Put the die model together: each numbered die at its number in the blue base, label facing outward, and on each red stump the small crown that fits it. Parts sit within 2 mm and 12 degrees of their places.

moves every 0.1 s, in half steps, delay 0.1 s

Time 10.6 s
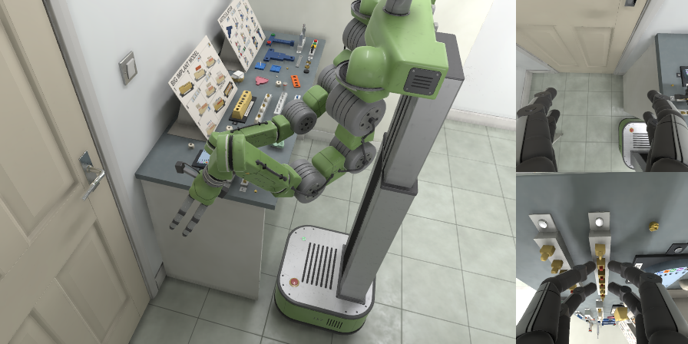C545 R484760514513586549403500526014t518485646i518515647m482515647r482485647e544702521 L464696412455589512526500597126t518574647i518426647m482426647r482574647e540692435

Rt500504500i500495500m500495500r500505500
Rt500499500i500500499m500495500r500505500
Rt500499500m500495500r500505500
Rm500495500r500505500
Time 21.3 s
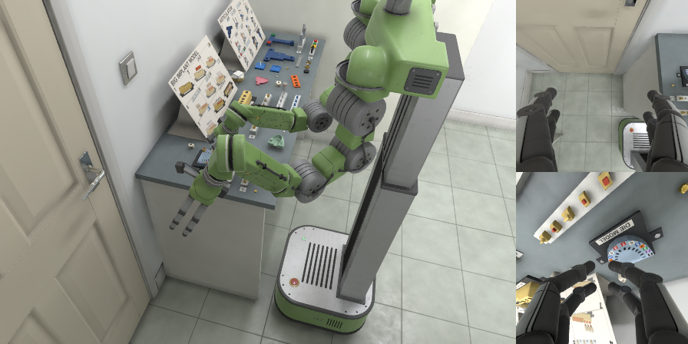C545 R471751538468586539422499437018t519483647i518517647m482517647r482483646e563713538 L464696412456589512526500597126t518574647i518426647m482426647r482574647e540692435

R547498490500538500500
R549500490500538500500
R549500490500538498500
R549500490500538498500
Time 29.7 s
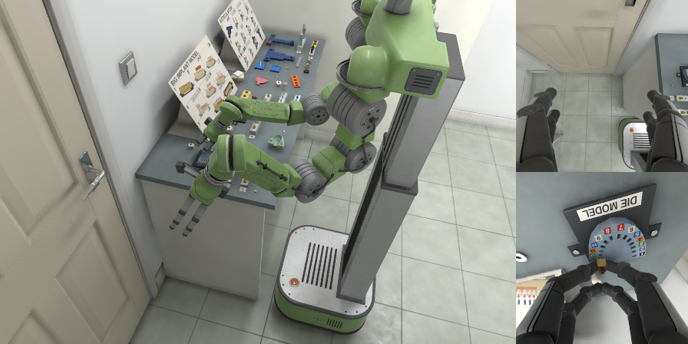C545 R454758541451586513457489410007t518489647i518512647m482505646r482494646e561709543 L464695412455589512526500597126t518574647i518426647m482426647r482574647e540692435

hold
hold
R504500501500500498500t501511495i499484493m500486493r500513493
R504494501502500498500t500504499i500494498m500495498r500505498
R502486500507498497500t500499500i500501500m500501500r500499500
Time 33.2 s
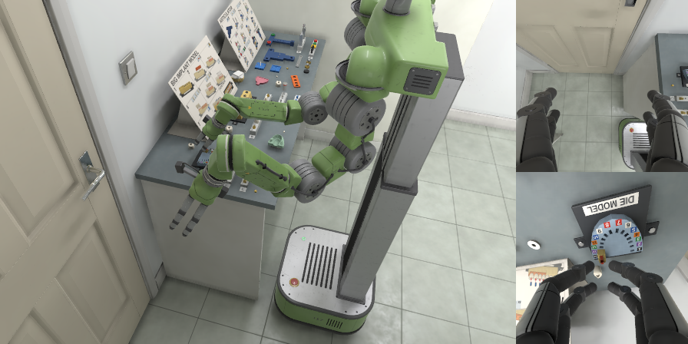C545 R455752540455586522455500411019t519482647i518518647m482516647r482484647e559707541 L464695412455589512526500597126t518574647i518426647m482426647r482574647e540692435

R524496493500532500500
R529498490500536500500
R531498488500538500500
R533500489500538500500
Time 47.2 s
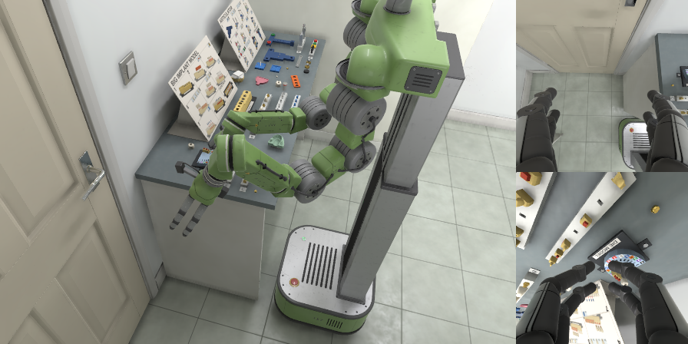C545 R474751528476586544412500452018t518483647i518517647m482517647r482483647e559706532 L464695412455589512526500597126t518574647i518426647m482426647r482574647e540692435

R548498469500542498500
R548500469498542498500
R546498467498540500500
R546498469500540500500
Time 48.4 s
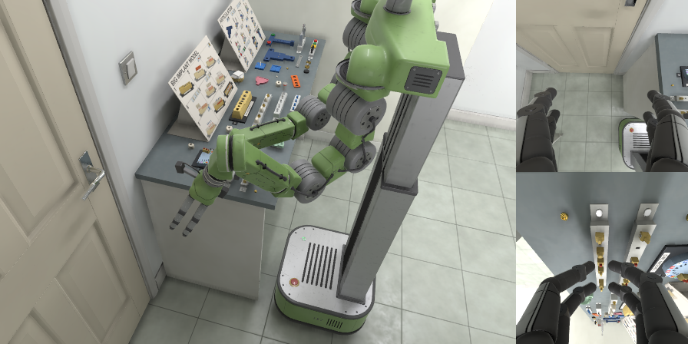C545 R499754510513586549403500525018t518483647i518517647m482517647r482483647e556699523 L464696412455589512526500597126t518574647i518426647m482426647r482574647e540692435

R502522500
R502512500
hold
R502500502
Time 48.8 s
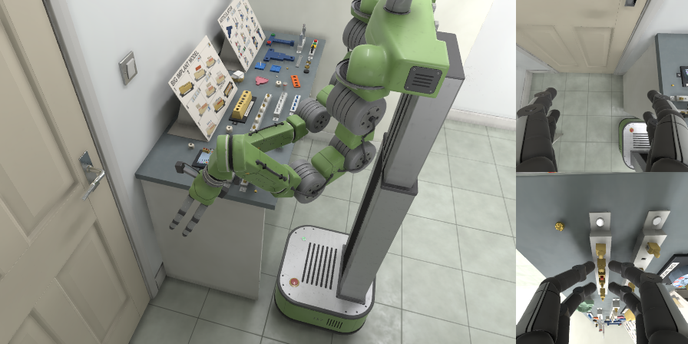C545 R500760510513586549403500525018t518483647i518517647m482517647r482483647e556701523 L464696412455589512526500597126t518574647i518426647m482426647r482574647e540692435

hold
hold
hold
Rt500505500i500495500m500495500r500505500
hold
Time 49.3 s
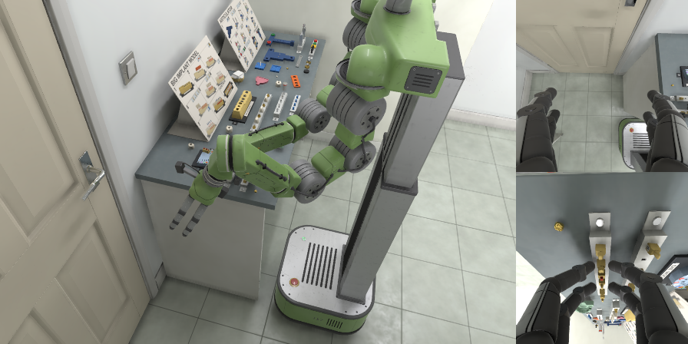C545 R500760510513587548403500525018t518483647i518517647m482517647r482483647e556702523 L464696412456589512526500597126t518574647i518426647m482426647r482574647e540692435

Rt500505500i500494500m500495500r500505500
Rt500505500i500494500m500494500r500506500
Rt500500499i500499500m500494500r500505500
Ri500499499m500494500r500506500
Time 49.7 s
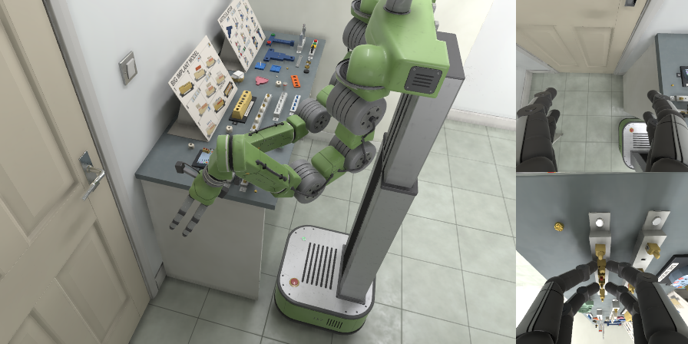C545 R499760510513587548403500525009t518488647i518513648m482511647r482489647e556702523 L464696412455589512526500597126t518574647i518426647m482426647r482574647e540692435

Rt500499500m500494500r500506500
Rt500507498i500489496m500493497r500507497
Rt500513496i500482493m500487493r500513493
Rt500516493i500476489m500482489r500518489
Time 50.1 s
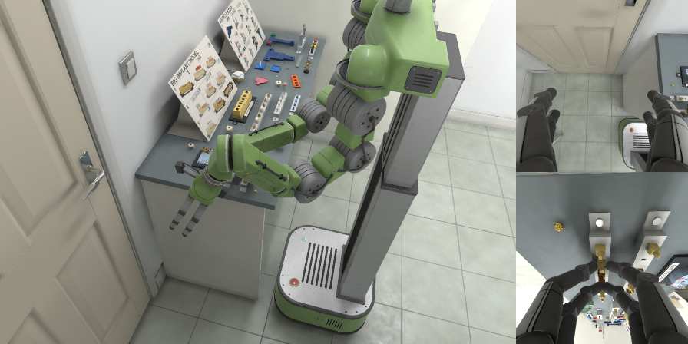C545 R499760510513587548403500525009t518488646i518513647m482506647r482494647e556702523 L464696412456589512526500597126t518574647i518426647m482426647r482574647e540692435

R504494501t500514494
R504486501
R502474500
R502462502
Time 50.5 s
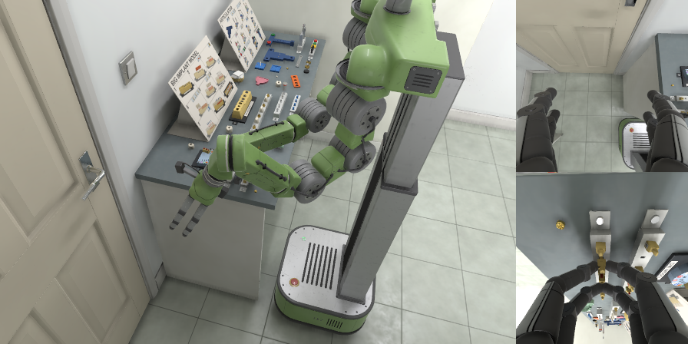C545 R500758510513587548403500525007t518489646i518512647m482505646r482495646e556701523 L464696412456589512526500597126t518574647i518426647m482426647r482574647e540692435

R496456507500496500500
R486458515500486500500
R476468524500476500500
R468484532500470500500
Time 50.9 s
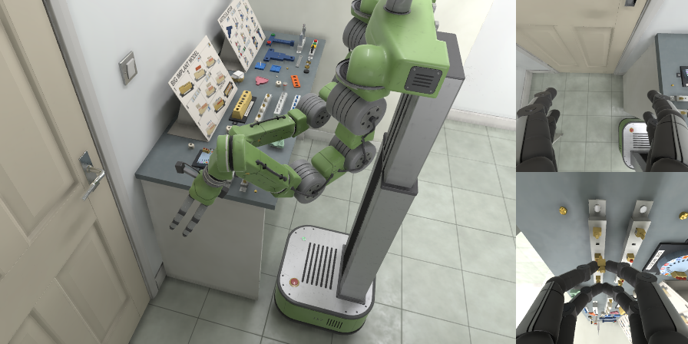C545 R497750512509587549402500519007t518489646i518512647m482505646r482495646e556697523 L464696412455589512526500597126t518574647i518426647m482426647r482574647e540692435

R464494535500466500500
R461500539500462500500
R459498538500460500500
R459500538502460500500
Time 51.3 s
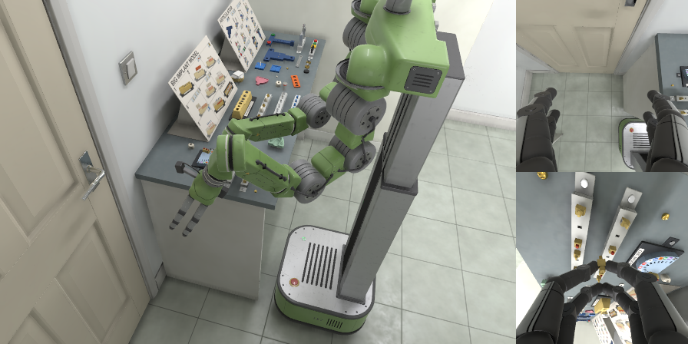C545 R489749519498587549400501494007t518489646i518512647m482505646r482495646e557699526 L464696412456589512526500597126t518574647i518426647m482426647r482574647e540692435

R459498536502460502500
R459498538500460502500
R459498538500462502500
R461500539500462500500
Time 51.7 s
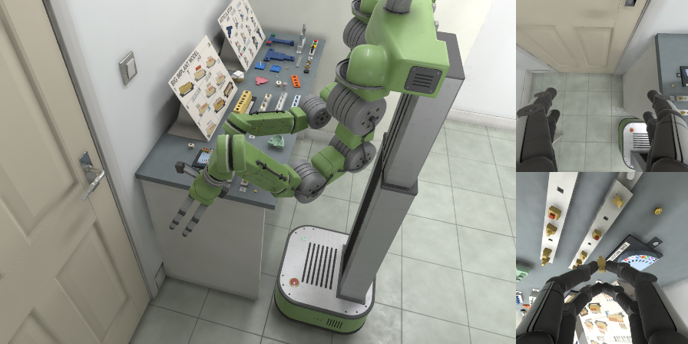C545 R478749527482587546407500463007t518489646i518512647m482505646r482495646e559704531 L464696412455589512526500597126t518574647i518426647m482426647r482574647e540692434

R461500537500460500500
R459498536500460502500
R462498535500462502500
R466498534500466502500
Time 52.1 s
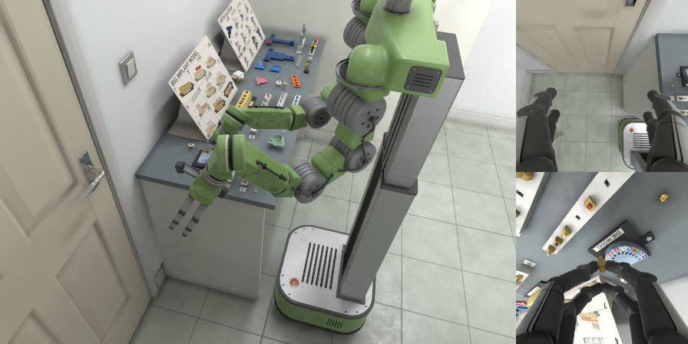C545 R470749534471587540419500442007t518489646i518512647m482505646r482495646e560705535 L464696412456589512526500597126t518574647i518426647m482426647r482574647e540692434

R469500530500470500500
R474500525500474502500
R479500520500478502500
R484504517500482502500
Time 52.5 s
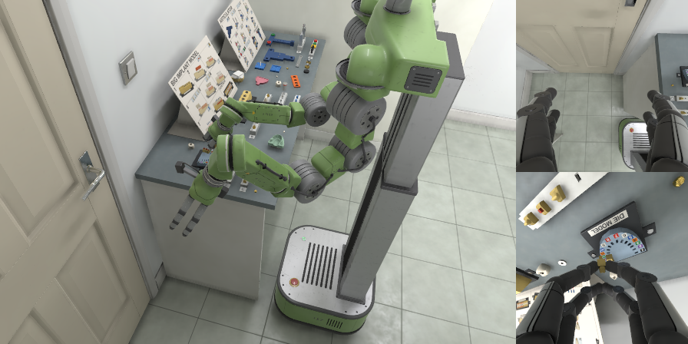C545 R464749539463587534432500427007t518489646i518512647m482505646r482495646e560706538 L464696412456589512526500597126t518574647i518426647m482426647r482574647e540692434

R487506513500486500500
R492510508500492500500
R497508505500496500500
hold
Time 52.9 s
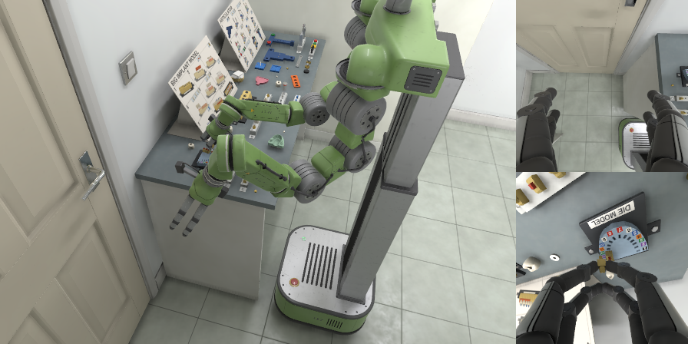C545 R461751541461587530439500421007t518489646i518512647m482505646r482495646e560707540 L464696412455589512526500597126t518574647i518426647m482426647r482574647e540692434

hold
hold
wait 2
R502504500492498508500
R500508498484498515500
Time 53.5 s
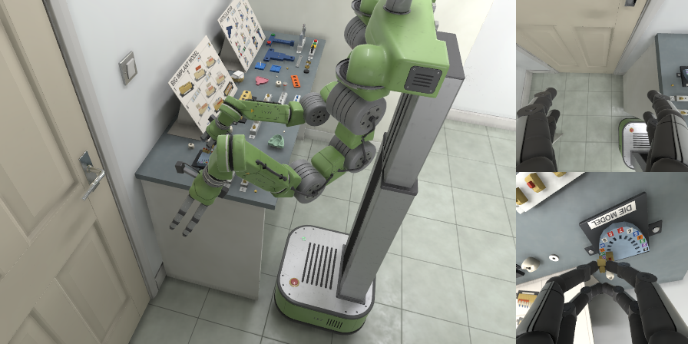C545 R460751541460587530439500421007t518489646i518512647m482505646r482495646e560707540 L464696412455589512526500597126t518574647i518426647m482426647r482574647e540692434

R499512496487500512500
R495510493
R493512492
R493510494
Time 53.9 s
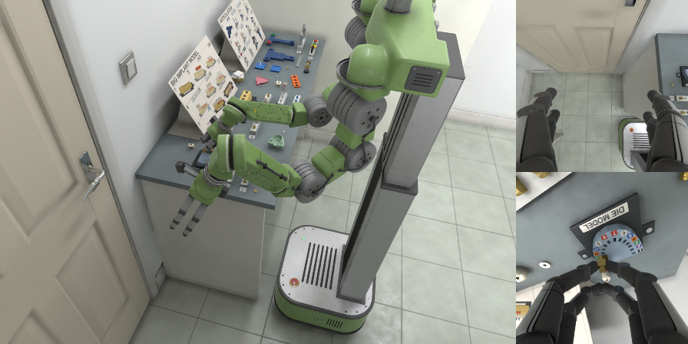C545 R459754540455586524440490421007t518489646i518512647m482505646r482495646e563710541 L464695412455589512526500597126t518574647i518426647m482426647r482574647e540692434

R496508499
R500506502
R503506503
R503510503
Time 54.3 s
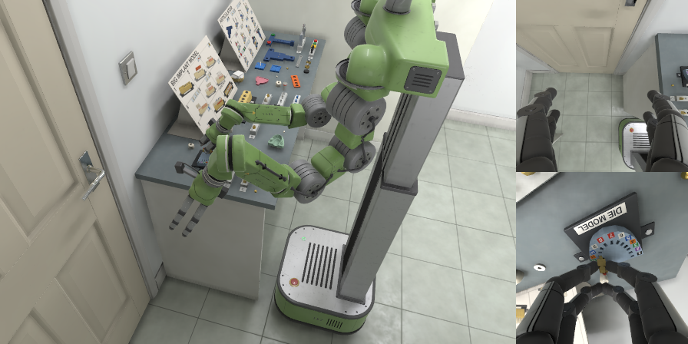C545 R458756539455586524440490421007t518489646i518512647m482505646r482495646e562710541 L464696412456589512526500597126t518574647i518426647m482426647r482574647e540692434

R502514500
R502514500
R502512500
hold
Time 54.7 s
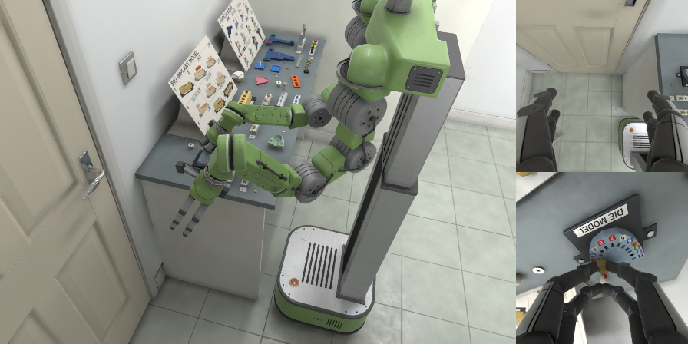C545 R458757539454586524440490421007t518489646i518511647m482505646r482495646e562710541 L464695412455589512526500597126t518574647i518426647m482426647r482574647e540692434

hold
R504508501
hold
hold
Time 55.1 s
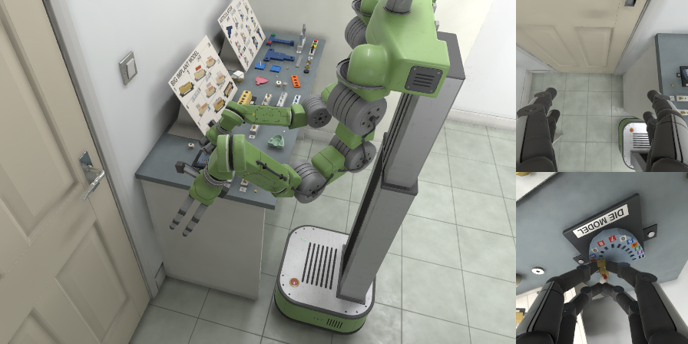C545 R458758539455586524440490421006t518489646i518511647m482505646r482495646e562710541 L464695412455589512526500597126t518574647i518426647m482426647r482574647e540692434

R502500500t500511495i500483493m500487493r500513493
R502492500500500498500t500504499i500494498m500496498r500504498
R502484500505500495500t500499500i500501500m500501500r500499500
R500478500510500494500t500499500i500501500m500501500r500499500
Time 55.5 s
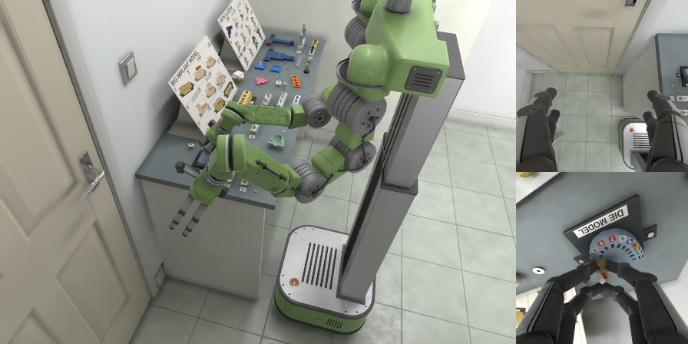C545 R458757539456586524440491421008t518488647i518512647m482506646r482494646e562710541 L464696412456589512526500597126t518574647i518426647m482426647r482574647e540692434

Rt500498500i500502500m500502500r500498500
R502492500t500497500i500503500m500503500r500497500
Rt500497500i500503500m500507500r500493500
hold
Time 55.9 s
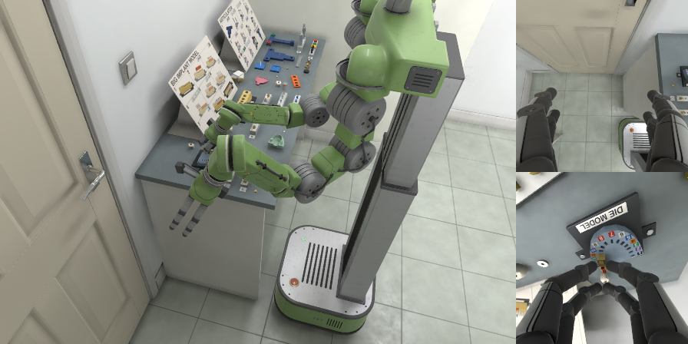C545 R458754539458586528440496420012t518486647i518514647m482509646r482491646e560708540 L464696412455589512526500597126t518574647i518426647m482426647r482574647e540692434

Rm500506501r500494501
R502498500500500498500t500503500i500496500m500498501r500502501
R502492498503500497500t500505500i500494500
R502488498505500495500t500505500m500495500r500505500
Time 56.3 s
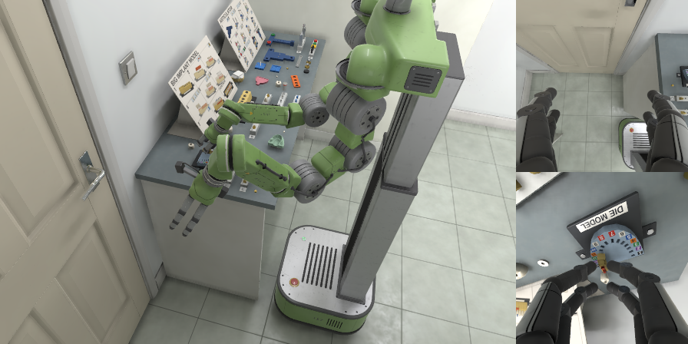C545 R458754539458587528440497420012t518486647i518514647m482513647r482487647e559708540 L464696412456589512526500597126t518574647i518426647m482426647r482574647e540692434

R502490500t500505500i500494500m500494500r500506500
R502492500502500498500t500505500i500494500m500494500r500506500
R502498500t500505500i500494500m500494500r500506500
R502502500t500503499i500495498m500495498r500505498
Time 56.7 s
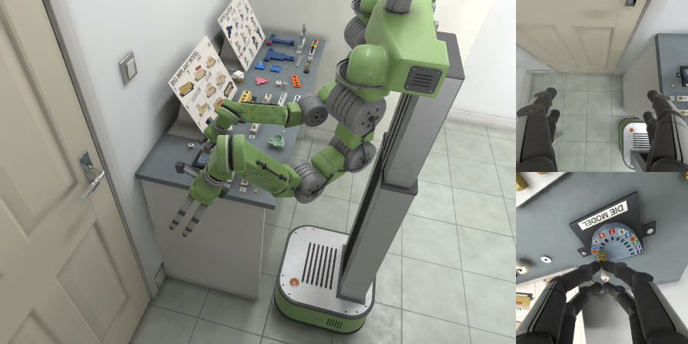C545 R458753539460587530440500420000t518492647i518507647m482507647r482493647e558707539 L464696412456589512526500597126t518574647i518426647m482426647r482574647e540692434

R502506502t500510496i500485493m500486493r500514493
R503510503t500506497i500490495m500490495r500510495
R503514503
R504518501
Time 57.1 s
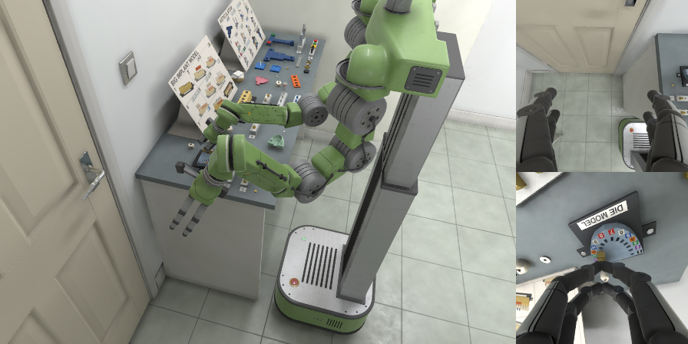C545 R458753539460586530440500420000t518494646i518505646m482506647r482494647e558707539 L464695412455589512526500597126t518574647i518426647m482426647r482574647e540692434

R503518503
R503518503
hold
hold
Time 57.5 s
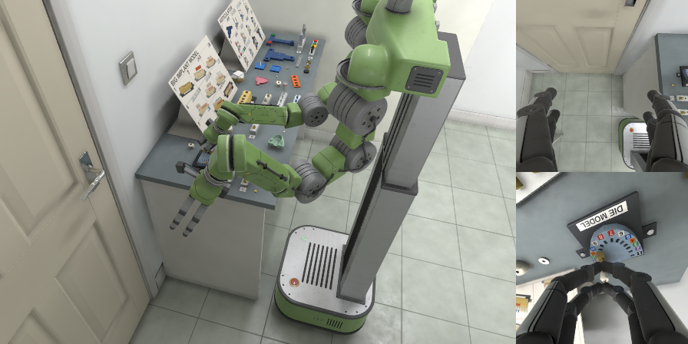C545 R458754539460586530440499420000t517494646i518505646m482506647r482494647e558707539 L464695412455589512526500597126t518574647i518426647m482426647r482574647e540692434

hold
R505512503t501504498i500493497m500492496r500507496
R505506503t501498500i500500499m500500499r500500499
R505502503t501492500i500509500m500508500r500492500
R505498503t501489501i500512501m500511500r500490500
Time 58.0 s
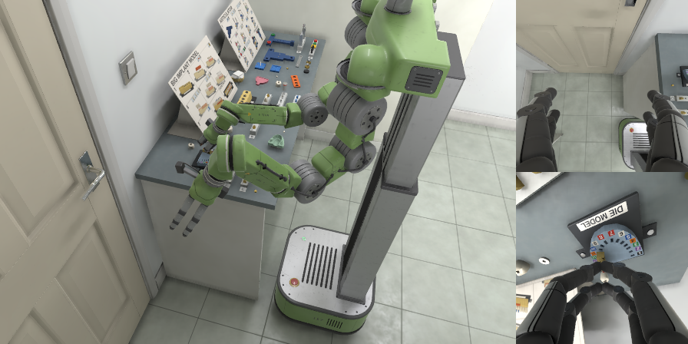C545 R458754539460587530440500420000t518493646i518505646m482507646r482493646e557707539 L464696412455589512526500597126t518574647i518426647m482426647r482574647e540692434

R508490502500504500500t501489501i500513501
R512480503500506502500t500495500i500507500r500494500
R520480502500512500500t500499500i500502500
R528486504500518500500
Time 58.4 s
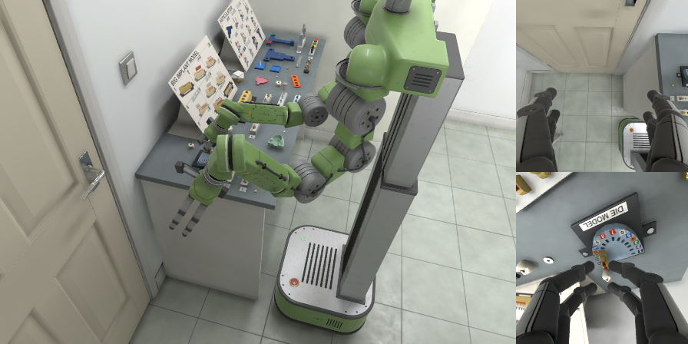C545 R459752539461587531437500422019t518482646i518518646m482516646r482484646e558707539 L464696412456589512526500597126t518574647i518426647m482426647r482574647e540692434

R536492504500524500500
R542498505500528500500
R548498506500532500500
R552500507500536500500
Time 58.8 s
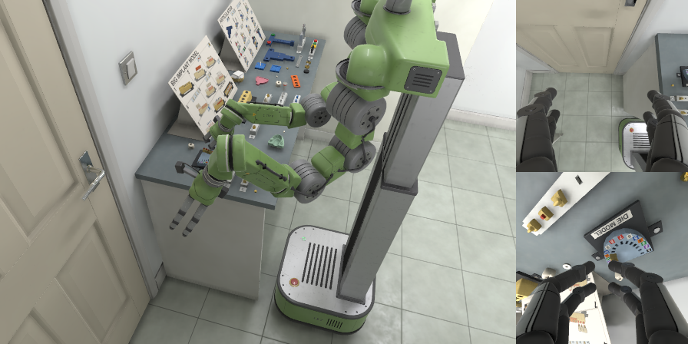C545 R467751540467587537425500434018t518483646i518517646m482517646r482483646e561707538 L464696412456589512526500597126t518574647i518426647m482426647r482574647e540692434

R556500508500538500500
R556500506500538500500
R556500506500538498500
R554498506500538498500
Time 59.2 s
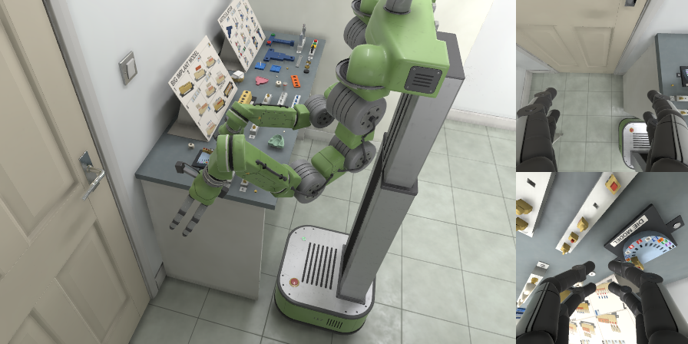C545 R478751541477587544410499456018t518483646i518517646m482517646r482483646e564708538 L464696412456589512526500597126t518574647i518426647m482426647r482574647e540692434

R556500506500538498500
R556500506500538500500
R556500506500538500500
R556498506500538498500
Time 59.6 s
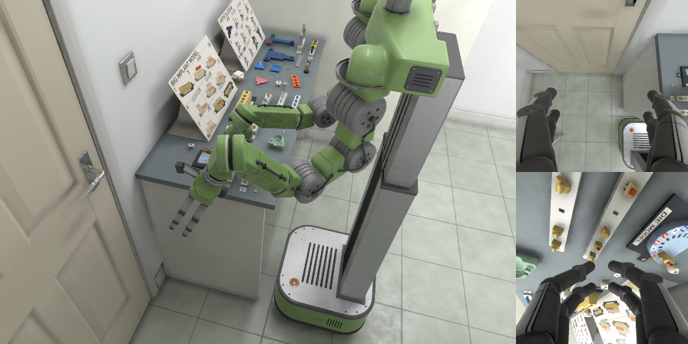C545 R490751543490587549402499482018t518483646i518517646m482517646r482483646e567708538 L464696412456589512526500597126t518574647i518426647m482426647r482574647e540692434

R556500506500538498500
R554500506500536498500
R550500505500534498500
R546502504500530500500
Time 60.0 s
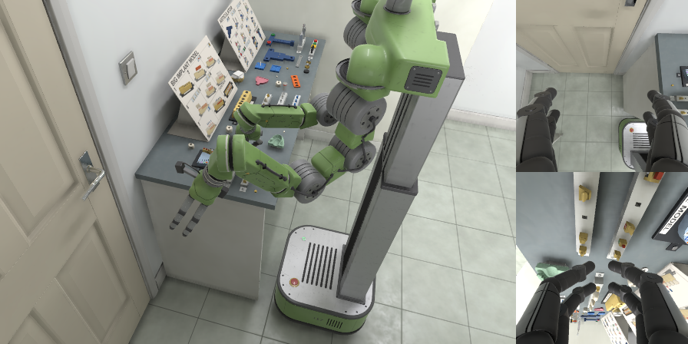C545 R501751544504587550400500508018t518483646i518517646m482517646r482483646e570707539 L464696412456589512526500597126t518574647i518426647m482426647r482574647e540692434

R540512505500526500500
R532522505500522500500
R518532504
R508536502
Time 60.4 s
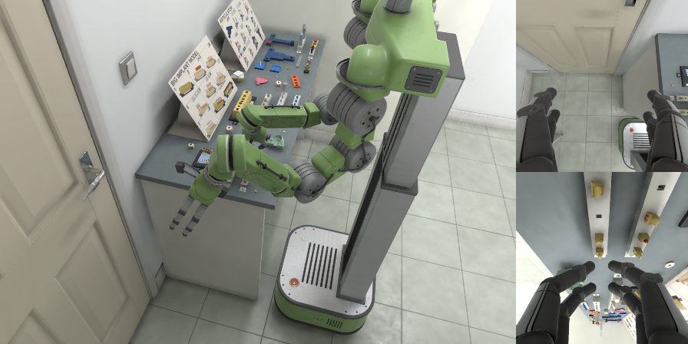C545 R508754544512587548403500525018t518483646i518517646m482517646r482483646e573706540 L464695412455589512526500597126t518574647i518426647m482426647r482574647e540692434

R502530500
R502520500500500500500
R502510500
hold
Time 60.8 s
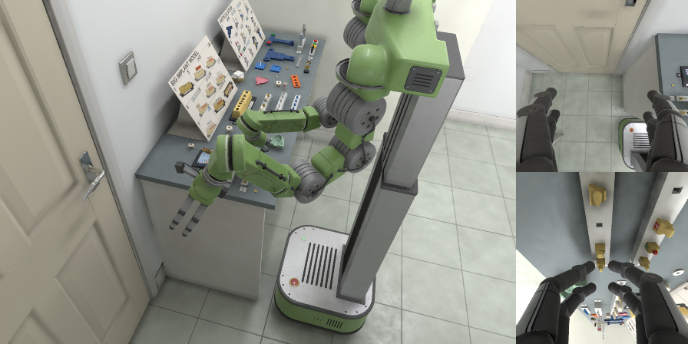C545 R508760544513587548403500525018t518483646i518517646m482517646r482483646e573710540 L464696412456589512526500597126t518574647i518426647m482426647r482574647e540692434

hold
R502500502
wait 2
R502498500
hold
Rt500502500i500498500m500498500r500502500
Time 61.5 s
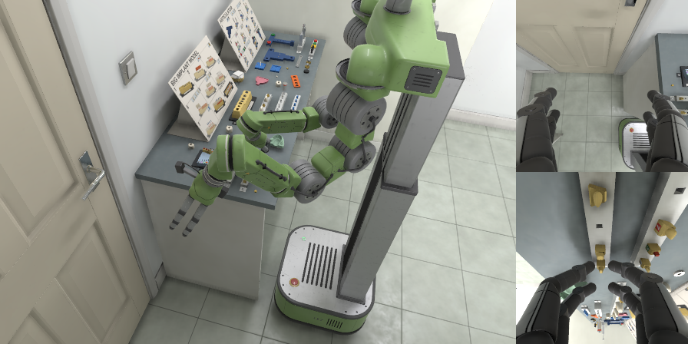C545 R508760544512587548403500525018t518483646i518517646m482517646r482483646e573710540 L464696412456589512526500597126t518574647i518426647m482426647r482574647e540692434

Rt500505500i500495500m500495500r500504500
hold
Rt500505500i500495500m500495500r500504500
Rt500502500i500498500m500495500r500504500
Rt500499500i500500499m500495500r500504500
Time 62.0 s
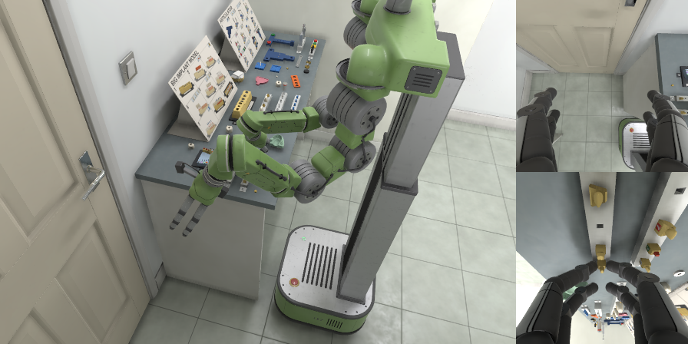C545 R508760544512587548403500525010t518487647i518514647m482512647r482487646e573710540 L464696412456589512526500597126t518574647i518426647m482426647r482574647e540692434

Rt500499500m500495500r500504500
Rm500495500r500504500
Rm500496500r500504500
Ri500501501r500505500
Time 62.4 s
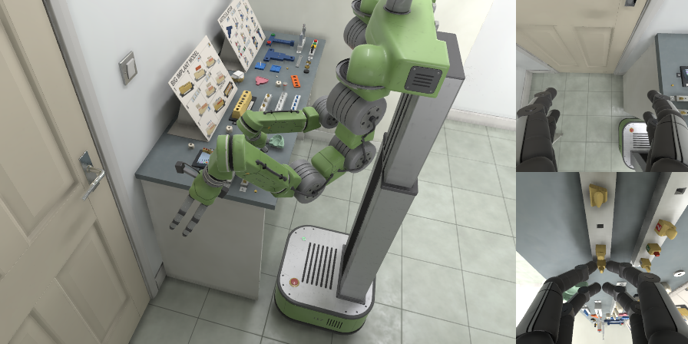C545 R509760544512587548403500525012t518486647i518514646m482507647r482491646e573710540 L464696412456589512526500597126t518574647i518426647m482426647r482574647e540692434

Rt500504498i500497499m500496498r500504498
Rt500510496i500489496m500488494r500511494
Rt500514494i500482492m500481489r500518490
Rt500513494i500481491m500480489r500519490
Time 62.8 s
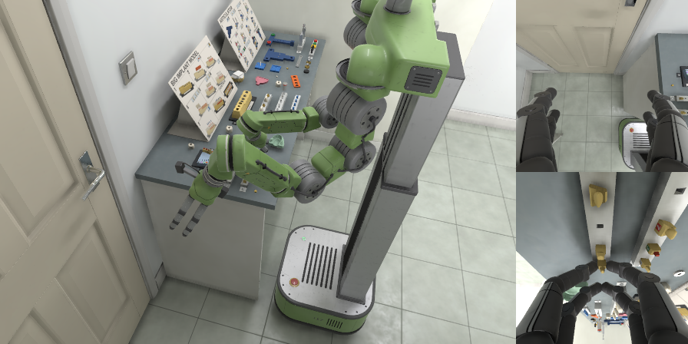C545 R508760544512587548403500525009t518488646i518513646m482505647r482493646e573710540 L464696412455589512526500597126t518574647i518426647m482426647r482574647e540692434

hold
R502490500t500512495
R502480500
R502468502
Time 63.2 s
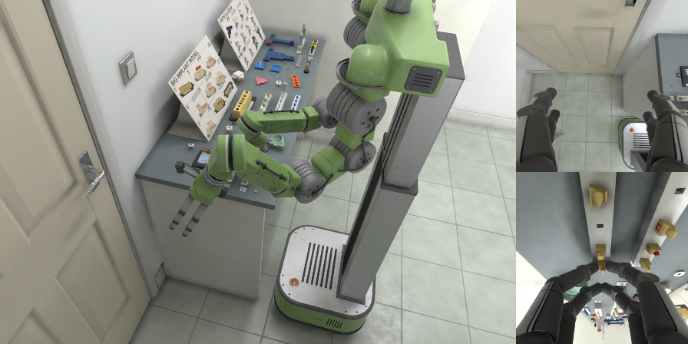C545 R508759544512587548403500525007t518489646i518512646m482504646r482494646e573710540 L464696412456589512526500597126t518574647i518426647m482426647r482574647e540692434

R500462502
R489458502500492500500
R476462499500482500500
R462474498500474500500
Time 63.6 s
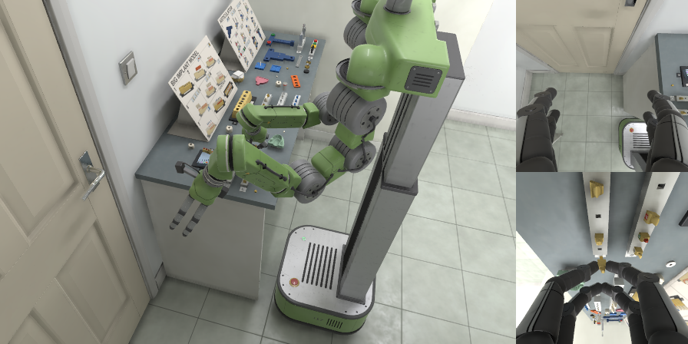C545 R507751544510587549402500522007t518489646i518512646m482504646r482494646e572705540 L464696412455589512526500597126t518574647i518426647m482426647r482574647e540692434

R454488496500470500500
R447498497500466500500
R444498496500462500500
R443498498500462500500
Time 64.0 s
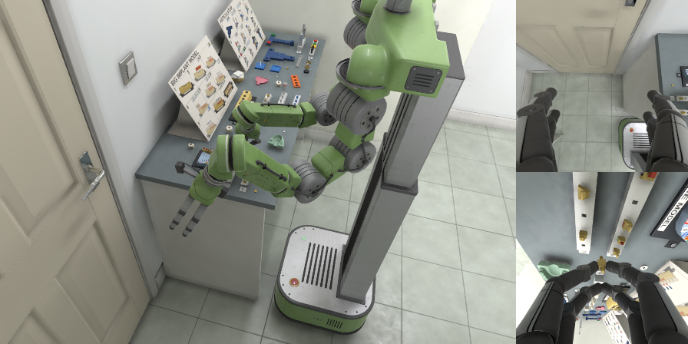C545 R498749543502587550400500503007t518489646i518512646m482504646r482494646e568706538 L464696412456589512526500597126t518574647i518426647m482426647r482574647e540692434

R443498498500462502500
R446500496500462502500
R444500496500460502500
R444498496500460502500
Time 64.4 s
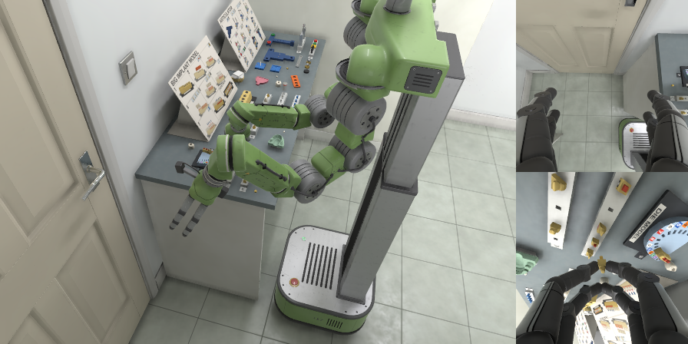C545 R485749542489587549403500476007t518489646i518512646m482504646r482494646e564708537 L464696412455589512526500597126t518574647i518426647m482426647r482574647e540692434

R446498496500462502500
R452498496500466502500
R456498496500468502500
R462500498500472500500
